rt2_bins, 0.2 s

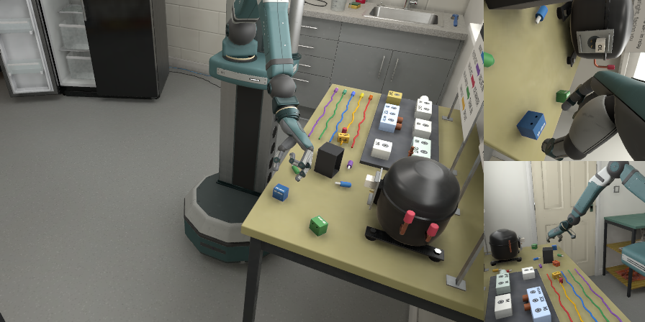R 601 382 72, 66 -13 -74, 20 98 0, 34, tips 15 13 124, 15 80 125, 6 43 74. Base. Camera 1388 559 643, -77 -30 -57, -40 92 5

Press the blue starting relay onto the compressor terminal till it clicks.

0 129 128 127 128 128 128 165 128 129 128 128 128 128 128 128 128 128 128 128
